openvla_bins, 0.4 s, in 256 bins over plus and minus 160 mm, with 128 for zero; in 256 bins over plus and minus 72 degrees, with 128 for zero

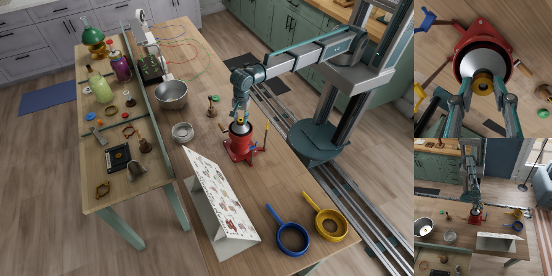R 159 -88 1149, 10 63 77, -91 -26 33, 31. Camera 1071, -9 -63 -77

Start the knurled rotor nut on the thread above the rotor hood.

128 128 128 136 181 193 0
